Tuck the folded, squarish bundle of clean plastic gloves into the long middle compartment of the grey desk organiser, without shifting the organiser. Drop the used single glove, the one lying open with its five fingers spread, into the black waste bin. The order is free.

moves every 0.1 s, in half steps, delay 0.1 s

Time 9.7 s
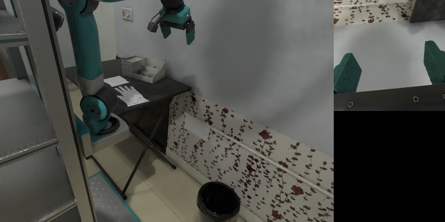C531 R514538439524588541420494559094e438507411

hold
R494504508499504502500
R486508522498508508500
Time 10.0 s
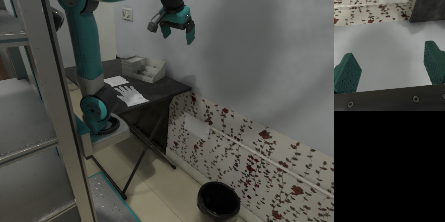C531 R514538439524588541420494559094e438507411

R473516542498514512500
R466524557495518518500
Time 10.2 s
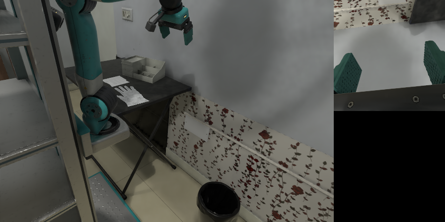C531 R513540442522589539422492562094e436507411

R453528573496524521500
R448532581497528523500
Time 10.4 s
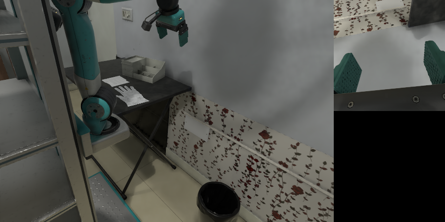C531 R509542449519591536428488568094e434507410

R440536584497530523500
R441538582498530521500
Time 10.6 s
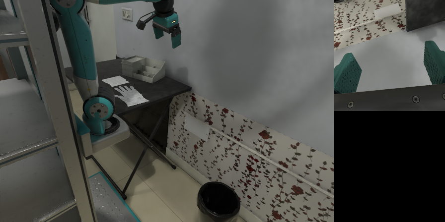C531 R503546458515593533436483575094e432508408

R439538583501530521500
R439538583501530519497
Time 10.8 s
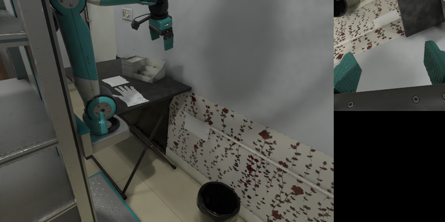C531 R497550466511594531447479582094e432508405

R439540583502530517500
R436542584503532515500
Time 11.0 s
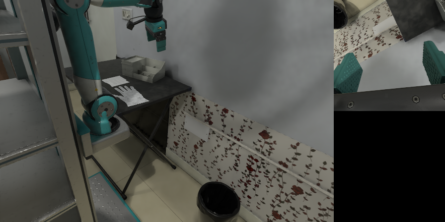C531 R491554475508595530457476587091e434508404

R437542578504530513500
R434544578504530513500
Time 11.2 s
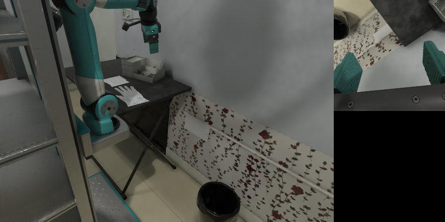C531 R484558483507595530469473591091e437507404

R433544580502530514500
R435542577502530514500
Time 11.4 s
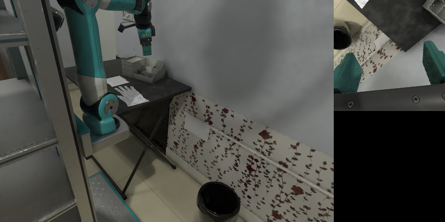C531 R477563491505595530480471594091e440507406

R434546578502530514500
R436544575502530513500
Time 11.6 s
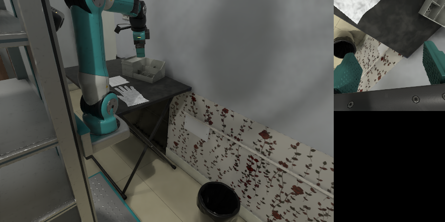C531 R471567499504595530492470595091e443507410

R435546577502530514500
R436544575502530514500
